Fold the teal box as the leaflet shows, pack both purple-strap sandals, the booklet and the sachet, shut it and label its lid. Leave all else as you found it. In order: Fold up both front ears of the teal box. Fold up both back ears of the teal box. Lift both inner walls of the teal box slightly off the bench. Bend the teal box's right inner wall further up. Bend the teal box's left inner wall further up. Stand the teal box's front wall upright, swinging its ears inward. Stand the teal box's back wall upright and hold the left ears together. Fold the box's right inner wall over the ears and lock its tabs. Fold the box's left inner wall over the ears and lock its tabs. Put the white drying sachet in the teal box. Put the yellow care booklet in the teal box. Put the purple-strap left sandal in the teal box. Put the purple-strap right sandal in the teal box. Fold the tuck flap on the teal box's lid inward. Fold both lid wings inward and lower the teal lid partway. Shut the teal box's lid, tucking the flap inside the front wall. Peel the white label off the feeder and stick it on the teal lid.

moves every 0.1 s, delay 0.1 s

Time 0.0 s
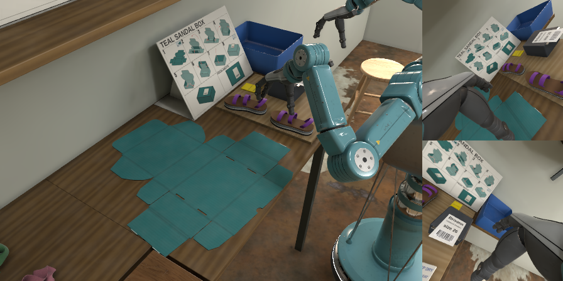C539 R612656590500600500434500575096t515488623i521606624m504606625e684618618 L553665499500600500566500425096t515512623i521394624m504394625e591664432

hold
R500497500e497505500 L500497500
R501489499e496508500 L501490499e497498505
R501481498e495506498 L501481499e495494509
R500475499e495502495 L500475499e495486508
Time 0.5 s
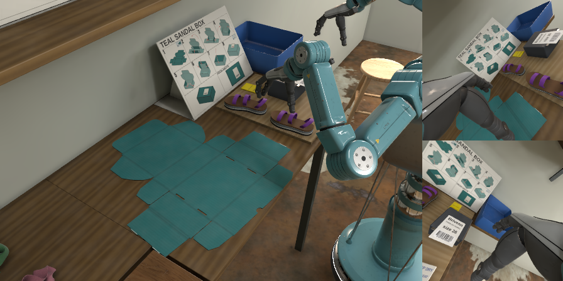C539 R612652590500600500434500575096t515488623i521606624m504606625e683620618 L553660499500600500566500425096t515512623i521394624m504394625e589662434

R500474500e495500494 L500473500e496480506
R500476500e495500493 L500475500500500500500e497480505
R499481501e496501493 L499480501e499483504
R499488501e496505493 L499488501e501490504
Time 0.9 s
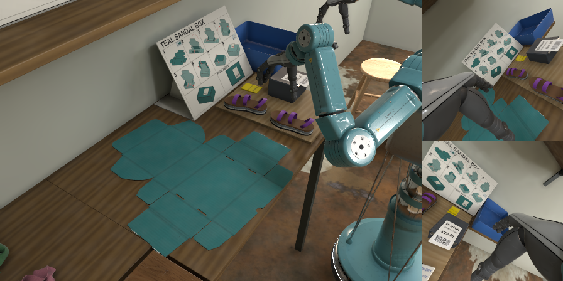C539 R612641590500600500434500575096t515488623i521606624m504606625e681620615 L553650499500600500566500425096t515512623i521394624m504394625e588654436

R499496501e495511494 Le500498505
Re497509497
hold
hold
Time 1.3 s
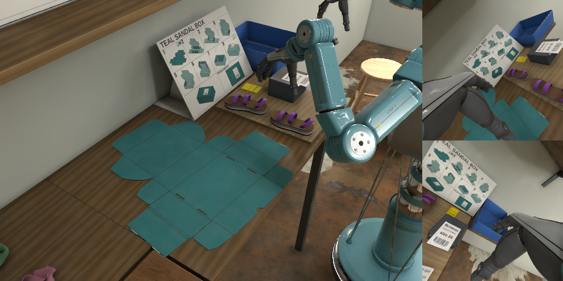C539 R611640591500600500434500575096t515488623i521606624m504606625e680623613 L552649499500600500566500425096t515512623i521394624m504394625e588654437

hold
R501500500
R501503502500498499500
R504508505498493497500
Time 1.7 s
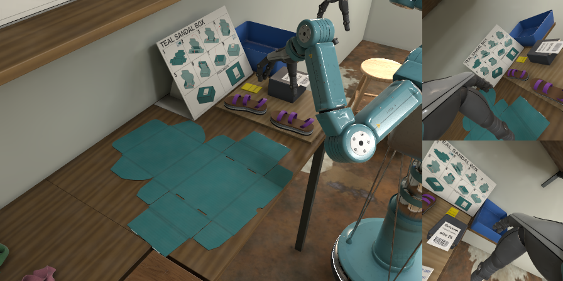C539 R612641591501600500433500574096t515488623i521606624m504606625e680624614 L552649499500600500566500425096t515512623i521394624m504394625e588654437

R507514509497487496500
R512520513495482495500
R516525516494477495500
R521529518494473495500e535524525
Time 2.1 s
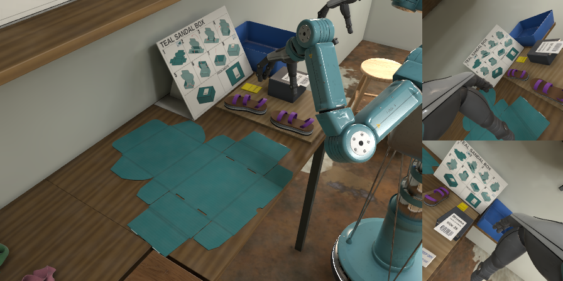C539 R617649595508600495417510555096t515488623i521606624m504606625e688631621 L552649499500600500566500425096t515512623i521394624m504394625e588654437

R526532517494469497500e543525526
R531533516494467500500e549527524
R535532515495467503500e554528520
R537530512496468506500e557525515
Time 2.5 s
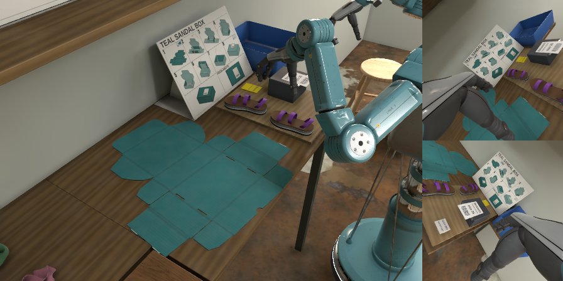C539 R629663602512599492401513510096t515488623i521606624m504606625e708642631 L553649499500600500566500425096t515512623i521394624m504394625e588654437

R538527509497471509500e558522510
R537523506498474510500e557517506
R534519504499477511500e553512502
R530515503500481511500e547507499
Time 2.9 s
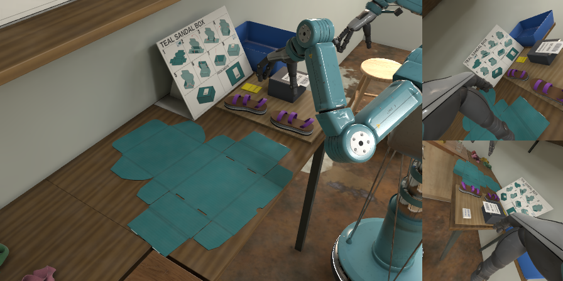C539 R644673605500600492404498471096t515488623i521606624m504606625e732650634 L553649499500600500566500425096t515512623i521394624m504394625e588654437

R525511501501485510500e540504497
R520508500501489508500e532500497
R514505500501492506500
R508503500501496503500
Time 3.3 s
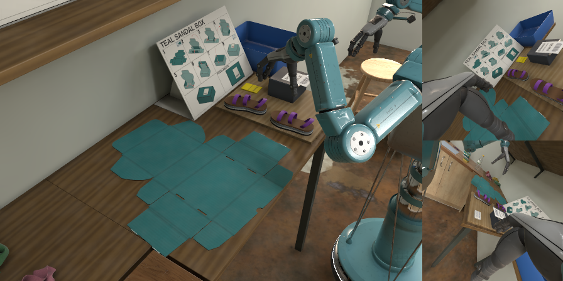C539 R653676605488599493412487454096t515488623i521606624m504606625e747650632 L553649499500600500566500425096t515512623i521394624m504394625e588654437

hold
R500500500
hold
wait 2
L500500502
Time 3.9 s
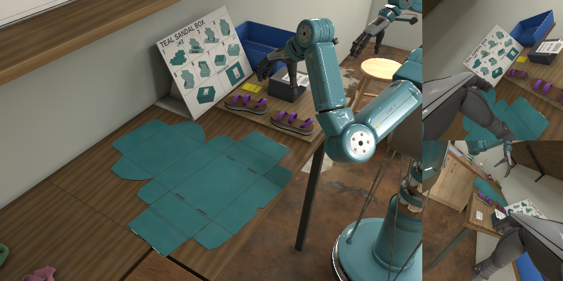C539 R654677605488599494412486454096t515488623i521606624m504606625e748651632 L553649499500600500566500425096t515512623i521394624m504394625e588654437

L501501505500502500500
L502503509500505500500e498501504
L503504513500507500500e497503505
L505505518501509500500e496502506
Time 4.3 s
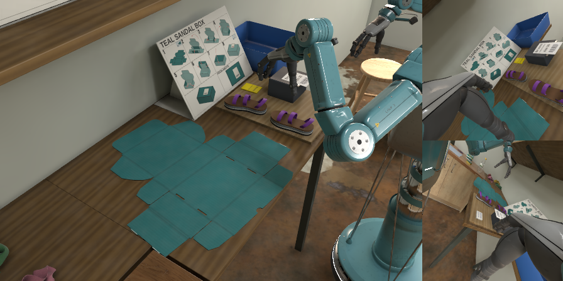C539 R654677605488599494412486454096t515488623i521606624m504606625e748650632 L553650503500600500561500421096t515512623i521394624m504394625e587654439

L507506522501512500500e495501507
L508507527501514500500e494501508
L510508530501516500500e492501512
L513509532502517500500e492500513
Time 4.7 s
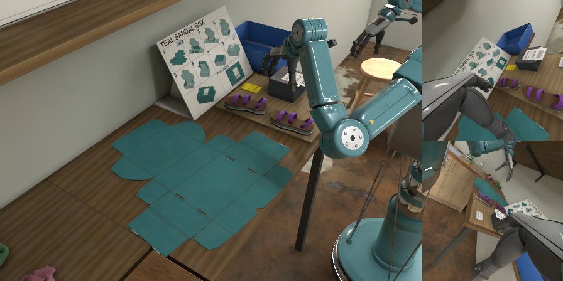C539 R654677605488599494412486454096t515488623i521606624m504606625e748650632 L557652514500600501544501410096t515512623i521394624m504394625e584653443

L516509534503518501500e493501512
L518509535503520501500e492500513
L521510536503521500500
L523511536503521500500e491497516
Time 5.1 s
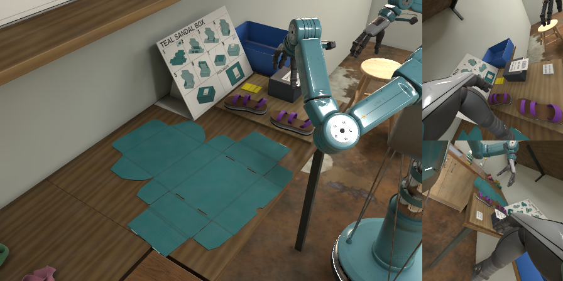C539 R654677605488599494412486454096t515488623i521606624m504606625e747651632 L564657529500600504517504402096t515512623i521394624m504394625e581653448

L525511534503520500500e492497514
L527511532503520500500e492496514
L528511531503520500500e492495514
L527512528503519499500e492493513
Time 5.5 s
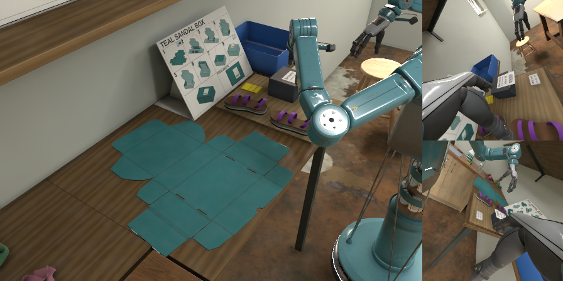C539 R654677605488599494412486454096t515488623i521606624m504606625e748650632 L576661543501600507488507401096t515512623i521394624m504394625e577651455

L527512525503518499500e493492511
L526513521503516499500e494492510
L525513518503515499500e494491509
L523513515503514499500e495492508
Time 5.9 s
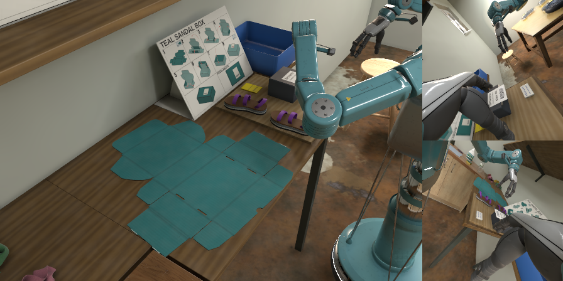C539 R654677605488599494412486454096t515488623i521606624m504606625e747651632 L587667552504599510464510407096t515512623i521394624m504394625e574647459

L520512513502512499500e495491508
L518512510501510499500e496491507
L516511507501509499500e496491505
L513510505501508499500e497491504
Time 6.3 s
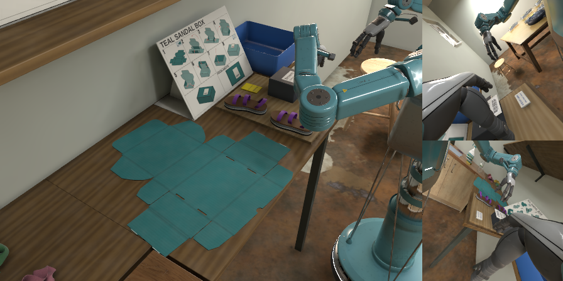C539 R654677605488599494412486454096t515488623i521606624m504606625e748650632 L595672556506599511450513414096t515512623i521394624m504394625e572643463

L510510504501506500500e498493503
L508508503501505500500e498494503
L507507502501504499500e498494502
L505505502e499496502
